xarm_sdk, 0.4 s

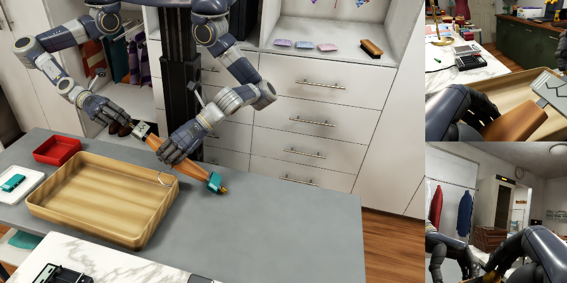R 481 80 218, -1 81 -58, 61 47 64, 10, tips 15 34 123, 24 58 124, 6 59 125, -10 43 56, -22 42 51. L 484 200 143, 2 -63 -77, -98 15 -15, 40, tips 16 -19 124, 21 -74 125, 4 -75 125, -12 -73 122, -28 -70 109. Base. Camera 1142 561 743, -75 -24 -61, -31 95 0
right.set_servo_cartesian([481.3, 80.5, 217.9, 132.2, -30.2, 156.2])
right.set_gripper_position(87)
right.move_thumb(14.7, 33.6, 123.5)
right.move_index(23.8, 58.0, 124.5)
right.move_middle(6.2, 58.8, 124.5)
right.move_ring(-9.9, 42.5, 55.9)
right.move_little(-21.9, 41.7, 50.5)
left.set_servo_cartesian([483.9, 199.6, 143.0, -169.4, -38.1, -105.1])
left.set_gripper_position(354)
left.move_thumb(15.7, -19.2, 124.3)
left.move_index(20.8, -73.7, 125.4)
left.move_middle(3.9, -74.7, 124.9)
left.move_ring(-12.0, -73.5, 122.1)
left.move_little(-28.0, -69.7, 109.2)
base.move(0.0, 0.0, 0.0)

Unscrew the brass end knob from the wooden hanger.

right.set_servo_cartesian([481.0, 79.9, 217.8, 125.8, 7.1, 185.9])
right.set_gripper_position(0)
right.move_thumb(15.4, 47.1, 119.1)
right.move_index(22.4, 51.6, 122.5)
right.move_middle(5.9, 52.7, 121.7)
right.move_ring(-10.0, 42.9, 55.8)
right.move_little(-21.2, 40.9, 51.1)
left.set_servo_cartesian([483.8, 200.0, 143.5, -169.5, -38.2, -105.0])
left.set_gripper_position(225)
left.move_thumb(18.2, -58.4, 109.5)
left.move_index(20.1, -52.6, 120.3)
left.move_middle(4.3, -62.1, 121.2)
left.move_ring(-11.2, -67.6, 121.1)
left.move_little(-27.0, -68.5, 109.0)
base.move(-0.1, 0.1, 0.0)
